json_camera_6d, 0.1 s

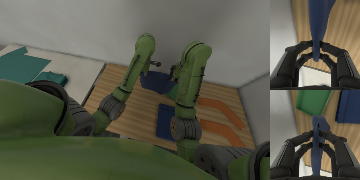R 253 -83 590, 8 22 97, -24 95 -19, 4, tips 18 -8 145, 18 12 145, -18 12 146, -18 -11 146. L 60 -128 615, 7 22 97, -24 95 -19, 3, tips 18 12 143, 18 -8 144, -18 -9 144, -18 11 144. Base. Camera 793, 0 -48 -88
{"right": {"position": [0.253, -0.083, 0.590], "rotation": [0.968, 0.217, -0.125, -0.238, 0.952, -0.193], "gripper": 0.004, "thumb": [0.018, -0.008, 0.145], "index": [0.018, 0.012, 0.145], "middle": [-0.018, 0.012, 0.146], "ring": [-0.018, -0.011, 0.146]}, "left": {"position": [0.060, -0.128, 0.615], "rotation": [0.968, 0.222, -0.116, -0.241, 0.951, -0.195], "gripper": 0.003, "thumb": [0.018, 0.012, 0.143], "index": [0.018, -0.008, 0.144], "middle": [-0.018, -0.009, 0.144], "ring": [-0.018, 0.011, 0.144]}, "base": [0.000, 0.000, 0.000]}

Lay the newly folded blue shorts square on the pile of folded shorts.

{"right": {"position": [0.251, -0.083, 0.589], "rotation": [0.968, 0.216, -0.125, -0.237, 0.952, -0.191], "gripper": 0.000, "thumb": [0.018, 0.015, 0.130], "index": [0.018, -0.022, 0.124], "middle": [-0.018, -0.025, 0.123], "ring": [-0.018, 0.025, 0.122]}, "left": {"position": [0.058, -0.128, 0.615], "rotation": [0.968, 0.221, -0.116, -0.240, 0.951, -0.194], "gripper": 0.000, "thumb": [0.018, -0.008, 0.133], "index": [0.018, 0.024, 0.123], "middle": [-0.018, 0.024, 0.123], "ring": [-0.018, -0.023, 0.124]}, "base": [-0.010, -0.052, 0.001]}
